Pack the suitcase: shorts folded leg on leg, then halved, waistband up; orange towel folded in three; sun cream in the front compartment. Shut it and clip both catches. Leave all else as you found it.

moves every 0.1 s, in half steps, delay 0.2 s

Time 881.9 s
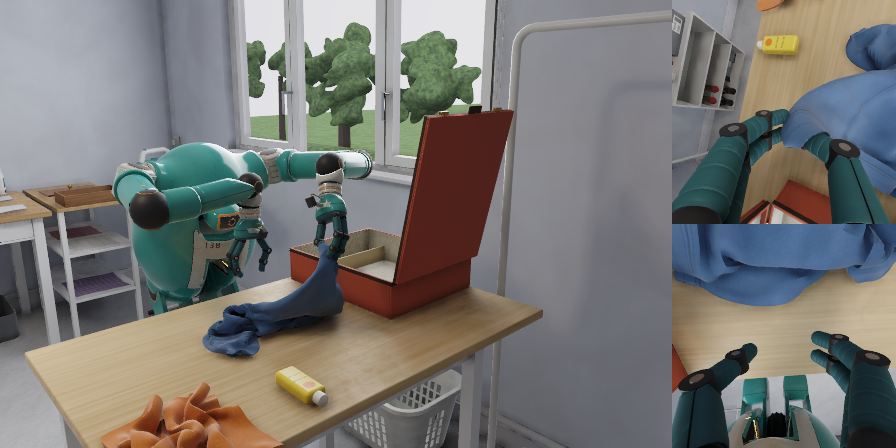C515 R437631618496600497424495435059t500461646i512538647m488538647e390576565 L493607572500583445428538558000t500511645i512498645m488498646e515567675

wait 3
R513500506t500502500i500498500m500498500 L501500498
R526500512498504499500t500505500i500495500m500495500
R543502518497508497500t500505500 L503502497
R553504521497508497500t500505500i500495500m500495500 L504504493
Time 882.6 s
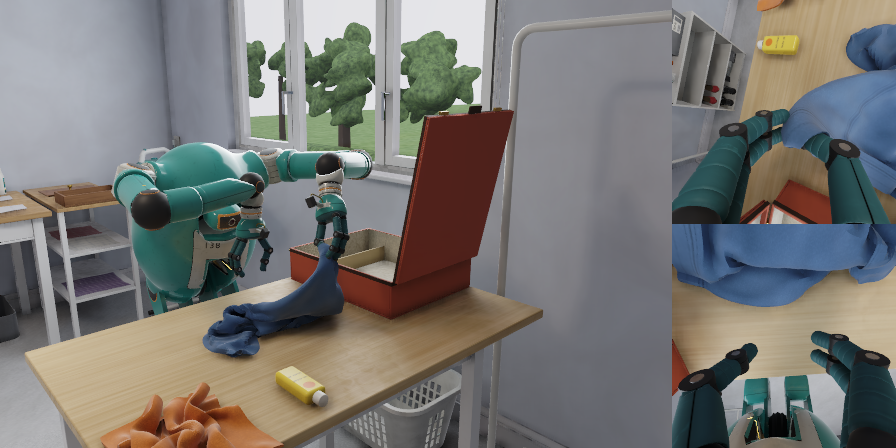C515 R440631619497600496423495436056t500463646i512536647m488536647e392576566 L493607572500583445428538558000t500511645i512498645m488498646e515567675

R557506522497508497500t500504499m500497499 L504506493
R557506517497510497500t500512497i500491498m500490498 L502506494500502500500
R554508514497510497500t500504499i500497499m500497499 L504508493
R552510513497510497500t500498501i500501500m500500501 L504508493
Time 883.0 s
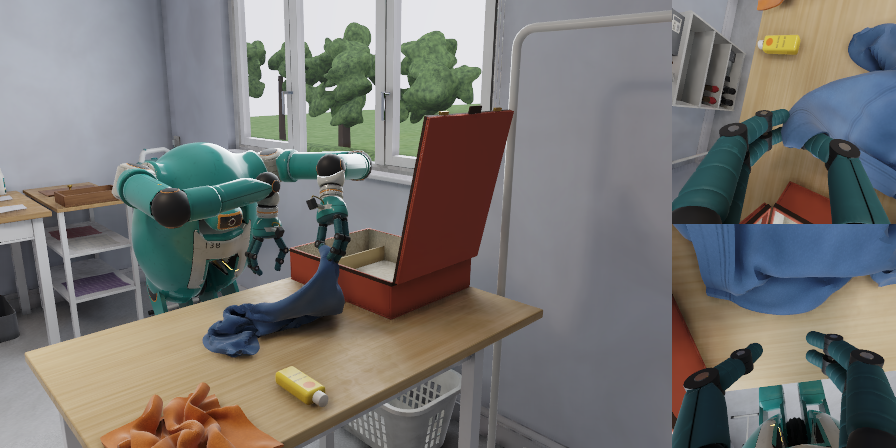C515 R454632623498600494418494442038t500473644i512528646m488528646e403576572 L494608570499584445429538559000t500511645i512498645m488498646e514568674

R552510510497510497500i500503501m500503501 L504510493
R549510507497508497500 L504510493
R547516503497508497500 L501512493
R547520501498508499500 L501514493
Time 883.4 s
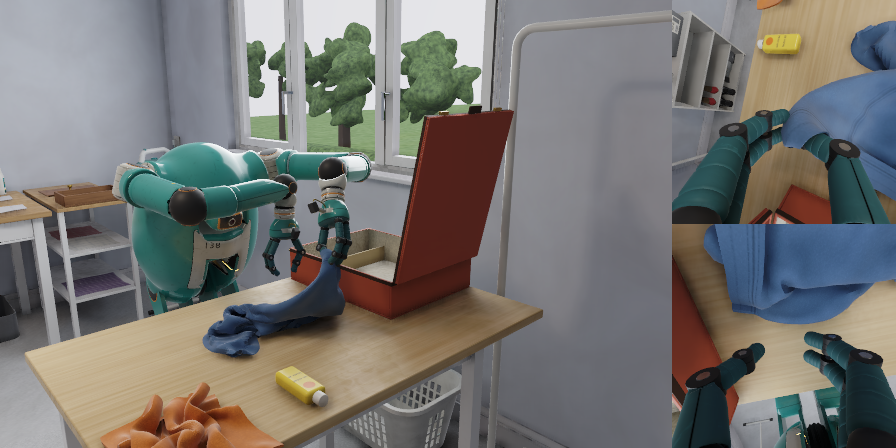C515 R465634625498600492415494448044t500469645i512531646m488530647e411577579 L495611569499584445429538559000t500511645i512498645m488498646e514569673

R545528496500508497500 L504516493
R544534495500508497500 L504518493
R538536493500506500500 L501518493
R533532492500506500500 L501516493
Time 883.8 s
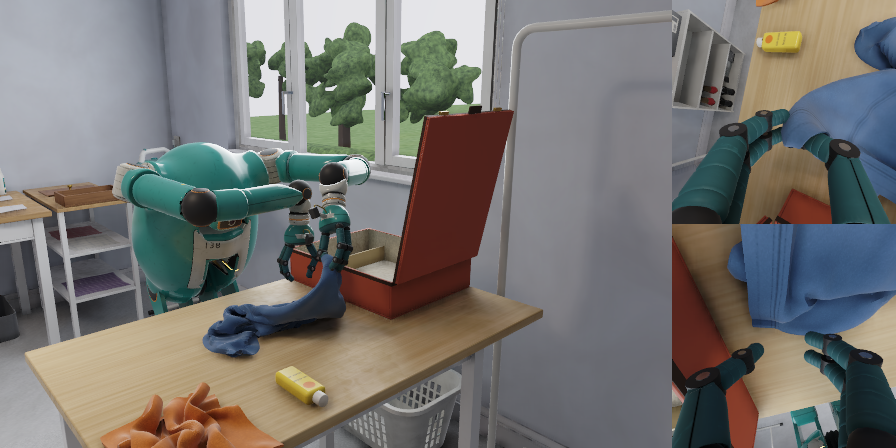C515 R474640625498600492412495453044t500469646i512531647m488530647e416580584 L495614567499584445429538559000t500511645i512498645m488498646e513571672

R525526492 L500512494
R515518495500502497500 L501508496
R507508498
hold
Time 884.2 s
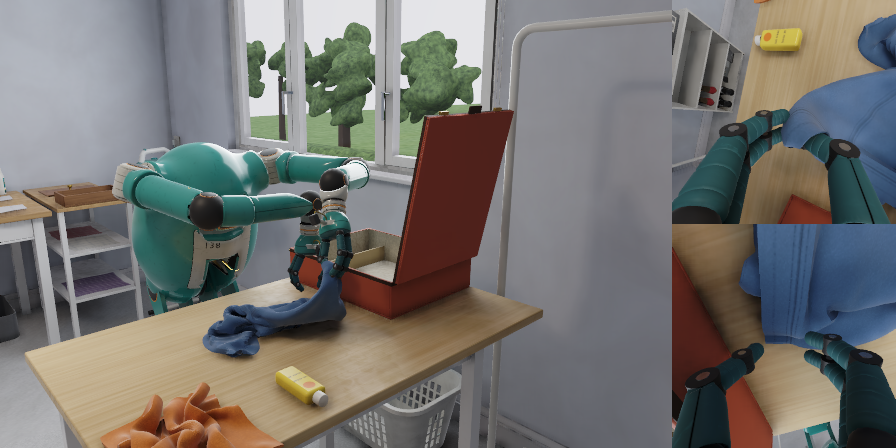C515 R479646623498600492410495456044t500469646i512531647m488530647e418583588 L495617566499584445429538559000t500511645i512498645m488498646e512573671

R500500500500500500500
hold
R500502500 L500500500
R503508500
R507514498502500501500
R510522495503502503500
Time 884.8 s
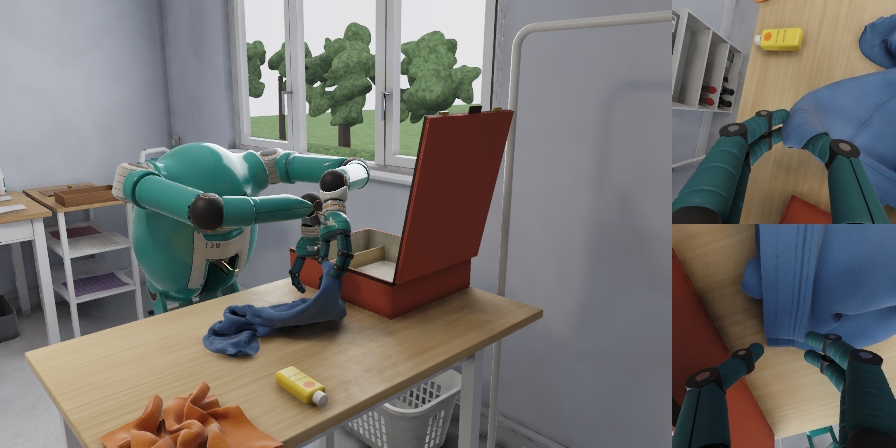C515 R480647623499600492410495456044t500469646i512531647m488530647e418583588 L495617566499584445429538559000t500511645i512498645m488498646e512573671

R511528493504502501500
R511526493
R510522495503500500500
R508518497
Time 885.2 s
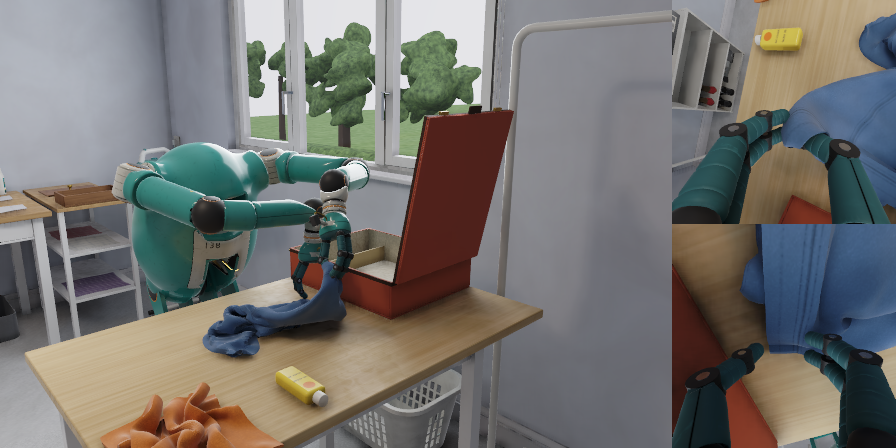C515 R482652622497600494410495457044t500469646i512531647m488530647e419586589 L495617566499584445429538559000t500511645i512498645m488498646e512573671

R505514497502500501500
hold
hold
hold
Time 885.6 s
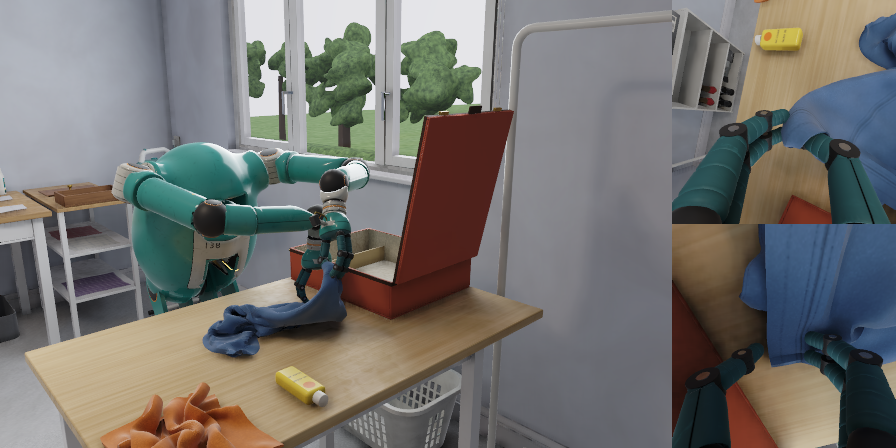C515 R483655621496600496410495456044t500469646i512531647m488530647e419588591 L495617566499584445429538559000t500511645i512498645m488498646e512573671

hold
R500502500
R500504500
R500506500
hold
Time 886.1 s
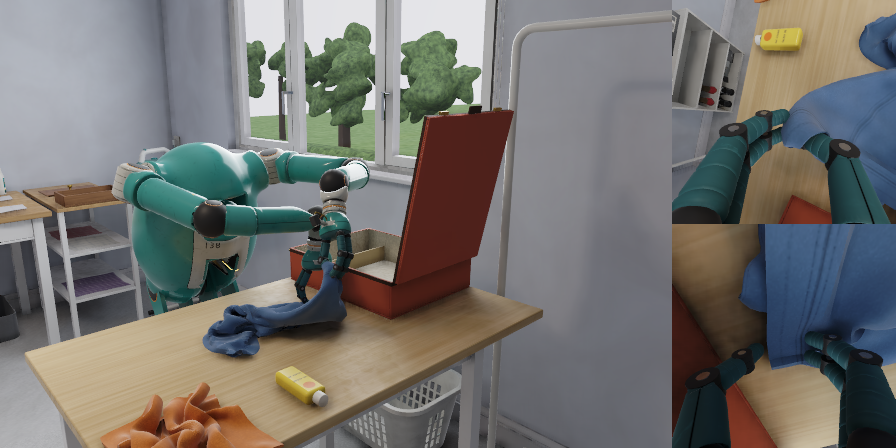C515 R483655621497600496410495457044t500469646i512531647m488530647e419588591 L495617566499584445429538559000t500511645i512498645m488498646e512573671

R500504500
R500506500
R500506500
hold
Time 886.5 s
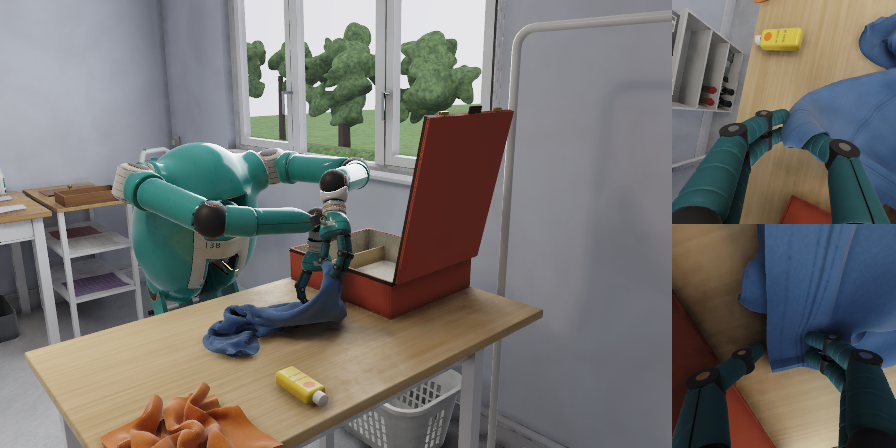C515 R483656621497600495410495456044t500469645i512531646m488530647e419589591 L495617566499583445429538559000t500511645i512498645m488498646e512573671

hold
Rt500505500i500495500m500495500
hold
Rt500505500m500495500
Rt500505500i500495500m500495500
Rt500505500m500495500
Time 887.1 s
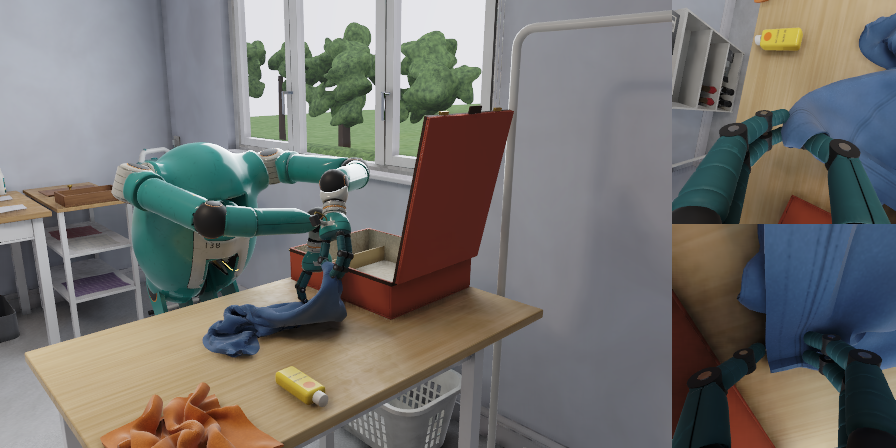C515 R483656621497600496410495456038t500472645i512528646m488527647e419589591 L495617566499584445428538559000t500511645i512498645m488498646e512573671

Rt500505500i500495500m500495500
Rt500505500i500495500m500495500
R500506500t500505500m500494500
Rt500505500i500495500m500494500
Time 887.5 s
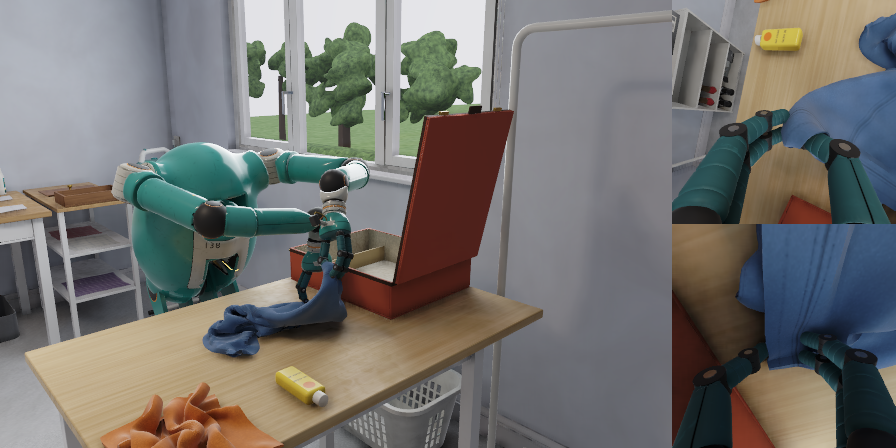C515 R483656621497600495410495456030t500477646i512525646m488523647e419589591 L495617566499584445429538559000t500511645i512498645m488498646e512573671

Rt500505500i500495500m500494500
R502504501t500505500i500495500m500494500
Rt500506500i500495500m500494500
Rt500506500i500495500m500493499
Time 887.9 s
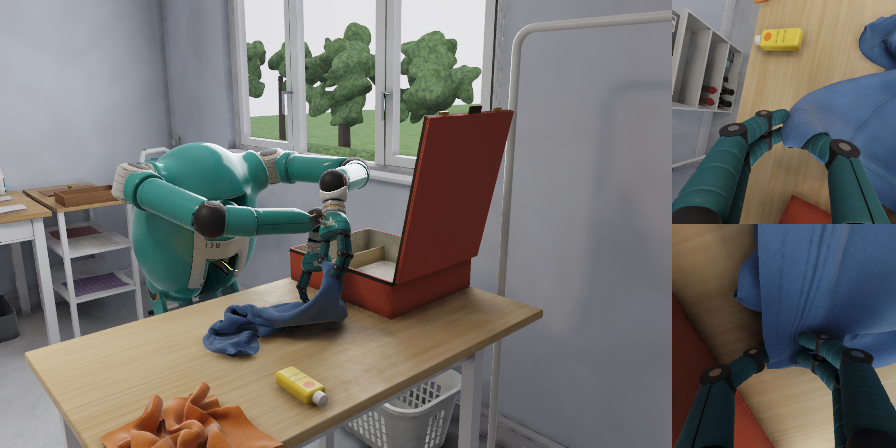C515 R483656621496600495410495457020t500483646i512521647m488518647e419589591 L495617566499584445429538559000t500511645i512498645m488498646e512573671

Rt500506500i500495500m500493499
Rt500506500i500494500m500493500
Rt500506500i500494500m500494500
Rt500506500i500494500m500494500
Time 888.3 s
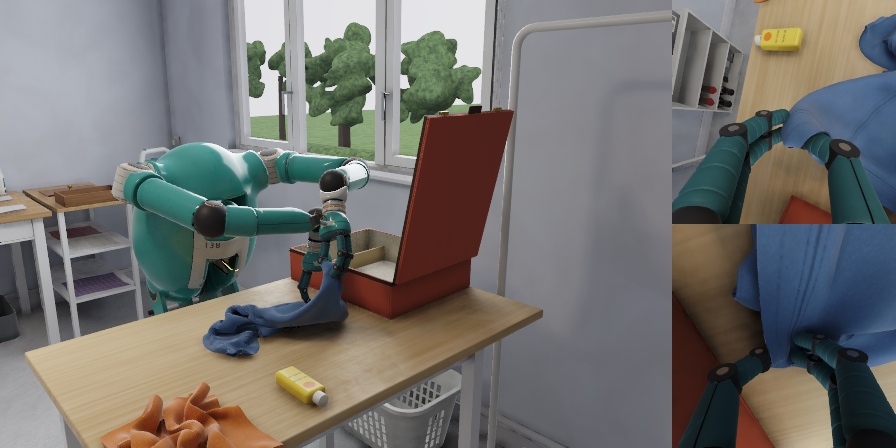C515 R483656621496600495410495457010t500489646i512518647m488514647e419589591 L495617566499584445429538559000t500511645i512498645m488498646e512573671

Rt500506499i500494499m500493499
Rt500507499i500493499m500498499
R502504501i500493499
Rt500502499i500496500
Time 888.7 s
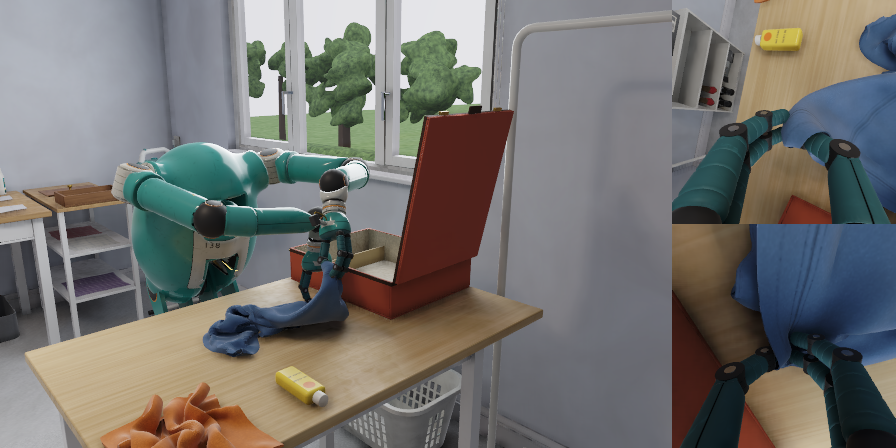C515 R483656621496600495410495457001t500495647i512514648m488512648e419589591 L495617566499584445429538559000t500510645i512498645m488498646e512573671

Rt500512494i500490496m500488496
Rt500522486i500482491m500479491
Rt500529481i500476488m500474487
hold
R500506500
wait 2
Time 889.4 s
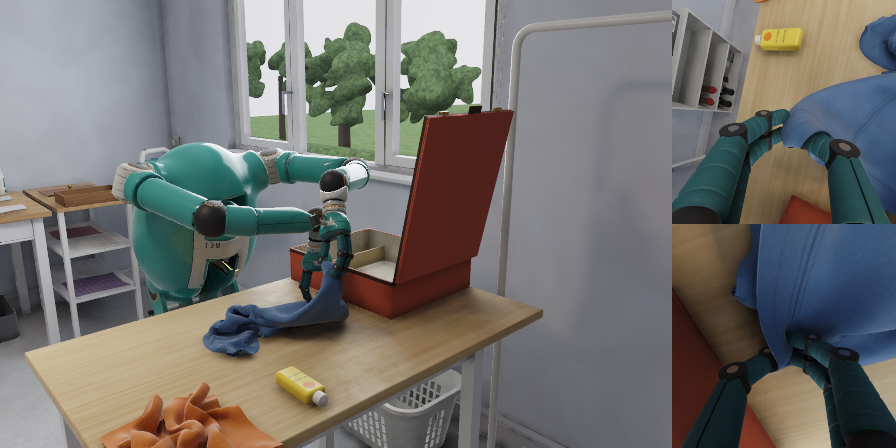C515 R483656621497600495410495456000t500497645i512511646m488510647e419589591 L495617566499584445429538559000t500510645i512498645m488498646e512573671

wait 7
R500504500
hold
hold
R500506500
hold
hold
hold
hold
hold
R494486500 L500490500
R489464501500496500500 L500478500501500498500
R481440497502492501500 L500464500503498497500
R474424496503492503500 L500456500503498497500
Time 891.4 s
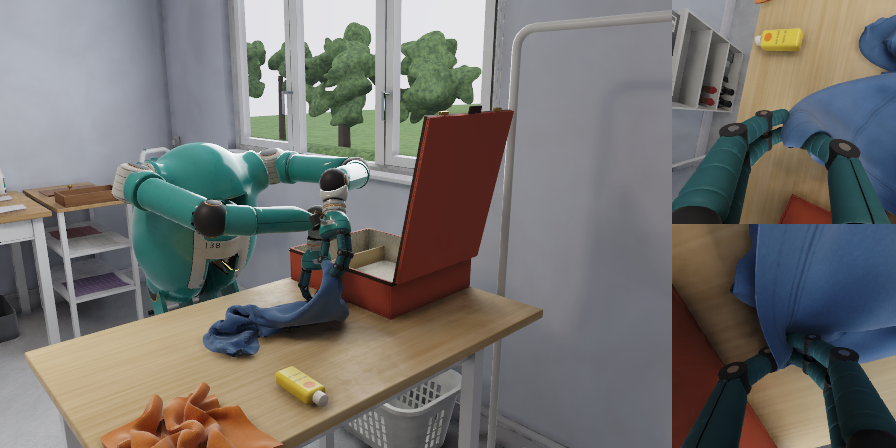C515 R482652621497600495411495455000t500497645i512510646m488510647e419587589 L495615566500584445429538559000t500510645i512498645m488498646e512571671

R471420494502492501500 L498454499504498498500
R468424494500490503500 L498456499505498497500
R465428491502490504500 L500460500504500495500
R462434492502488504500 L500464500504500495500
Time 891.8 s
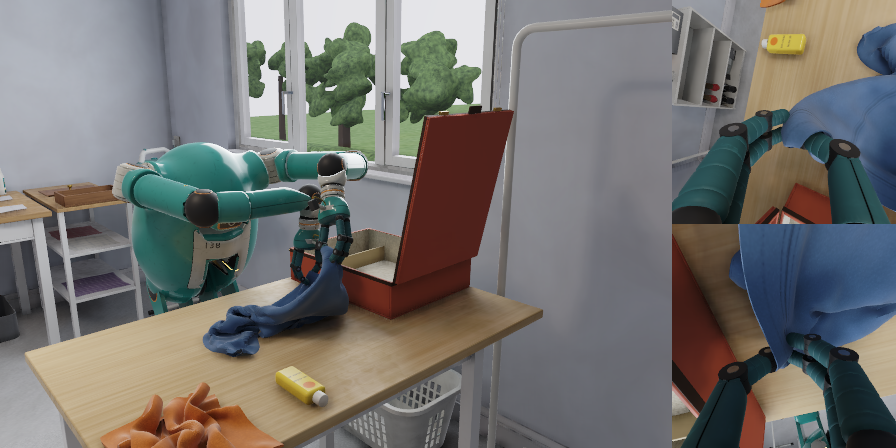C515 R475633620496600496415494448000t500497645i512510646m488510647e415578583 L495604566503586448429538559000t500510645i512498645m488498646e510565669

R457440489499482504500 L499464502502498494500
R452442485496476505500e474454478 L496466502502498494500
R446446483496474505500e468442476 L497468503502500494500
R440450481495474506500e462446473 L495470503502500494500
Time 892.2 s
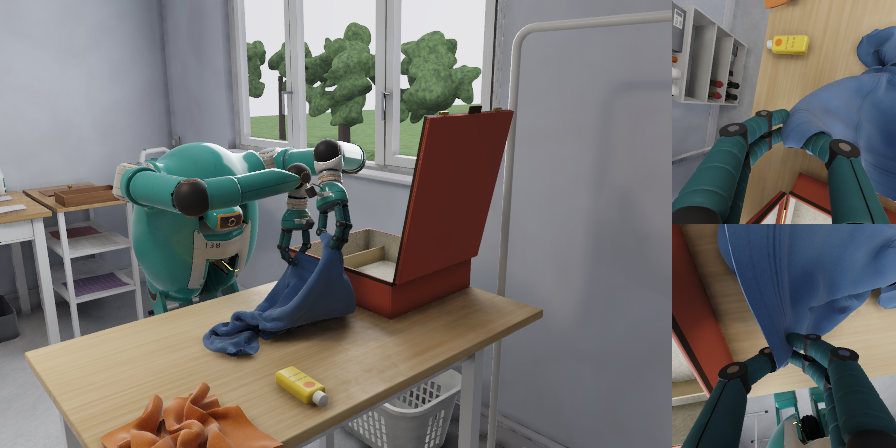C515 R466621618494600494422492438000t500497645i512510646m488510647e409569578 L495597566506586450430540559000t500510645i512498645m488498646e509560667

R436454477495474506500e454442474 L494474508502500494500e494476500
R433452474496474505500e447446473 L494470508501500493500
R428454473496474505500e438454471 L492470509501500493500
R427458469496474505500e436450477 L489478509504500495500
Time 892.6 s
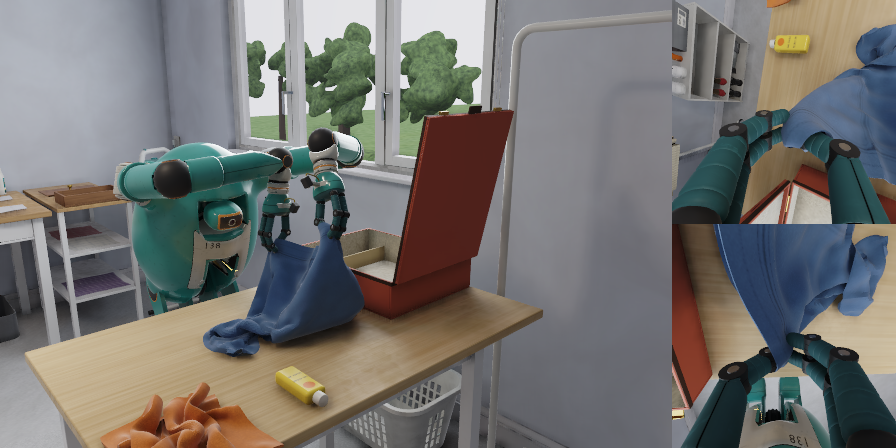C515 R452610613493599489436487424000t500497645i512510646m488510647e399556572 L494590567511586451432542560000t500510645i512498645m488498646e507555667

R431454467496472505500e433452480 L491470508502500494500
R432458466496474505500e433470480 L491476511502500494500
R435458463496474505500e432472484 L490474512502500494500
R439458461495474506500e425458489 L490474512502498494500
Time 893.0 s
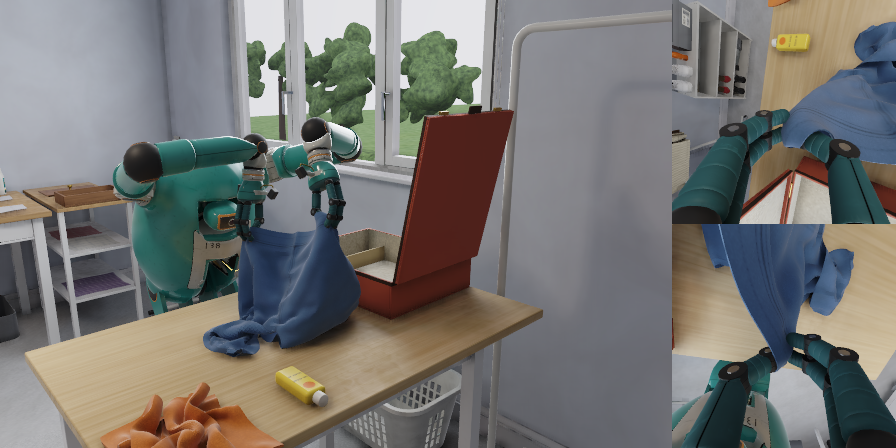C515 R436601606493599484453483413000t500497645i512510646m488510647e384547566 L492585570514587452434544561000t500510645i512498645m488498646e506551667

R443456459493472505500e424464493 L488472511502500494500
R447456457495472503500e427480493 L487476512502500494500
R450458454493472502500e423480498 L484476513502500494500
R451454450492472501500e414470505 L483468514502500494500
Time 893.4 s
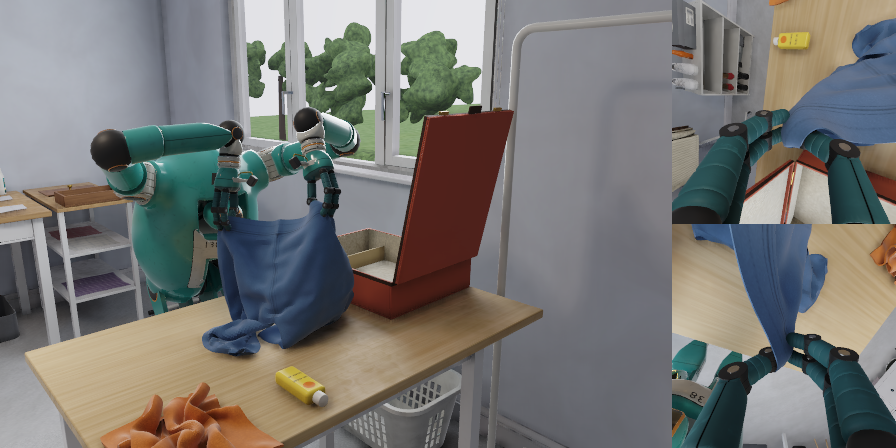C515 R424592596495598479473478406000t500497645i512510646m488510647e367541564 L490580572518587454436546561000t500510645i512498645m488498646e505547667

R450454447492472501500e417480508 L480470517504500493500
R450456447492472501500 L479474519504502493500
R455456445492472501500 L477476517504502495500
R457458445490472502500 L476474519504500495500
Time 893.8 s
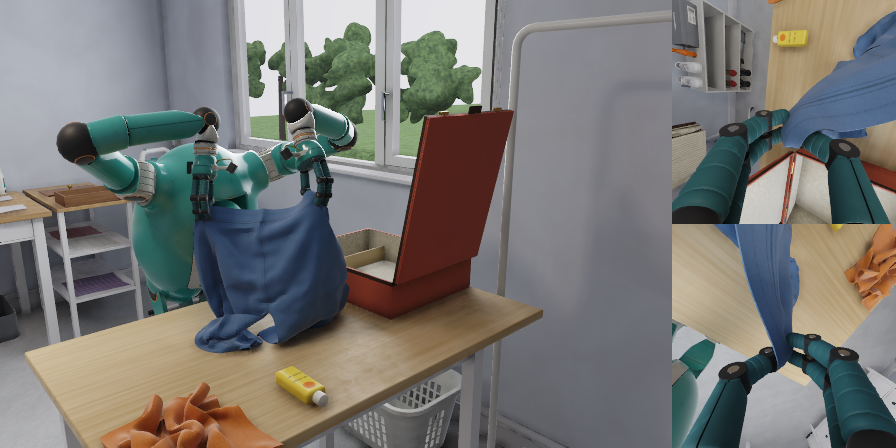C515 R413582585500596472493472404000t500497645i512510646m488509647e349537565 L485573576523587456439548563000t500510645i512498645m488498646e503543667

R460460448490472502500 L475474520504500493500
R463464450492472501500 L473476522504500493500
R469468453492472501500 L473480522502500494500
R474470454492472501500 L473482522502500494500
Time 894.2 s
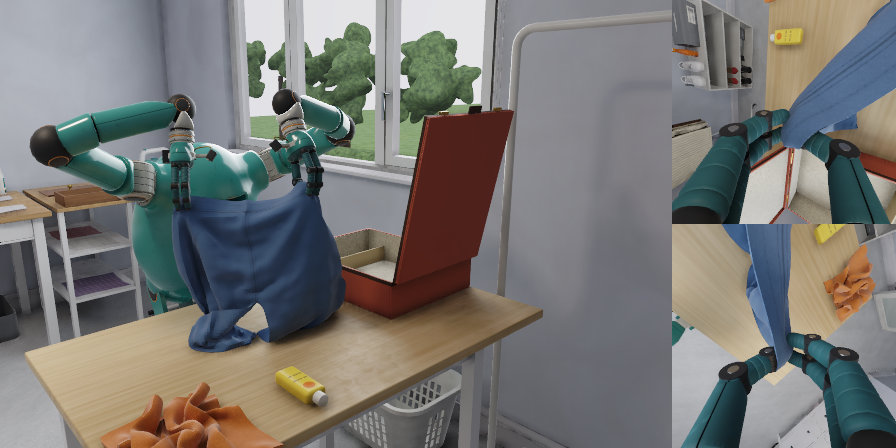C515 R403572572507594466516465408000t500497645i512510646m488509647e334539567 L479567581527587458441549564000t500510645i512498645m488498646e500538667

R481472455490472499500 L475484523
R485476456490472497500 L472486526503500497500
R491480455490472494500 L473486529501500496500
R495480454490472494500 L470486529501500496500
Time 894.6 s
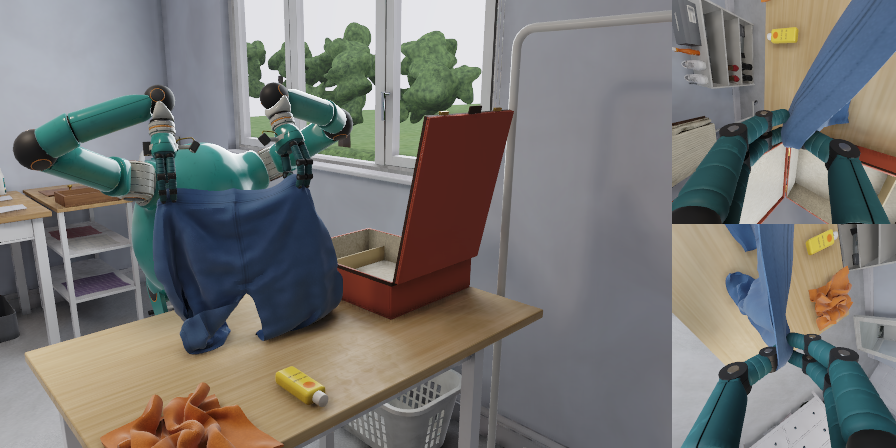C515 R399567563515591462532460414000t500497645i512510646m488509647e324541570 L474564586530586459443550565000t500510645i512498645m488498646e499535668

R500482450490472494500 L468488531500498497500
R503484450491472495500 L469490534501498496500
R508486454490476497500 L471490531
R508490462491480495500 L475494526501500498500
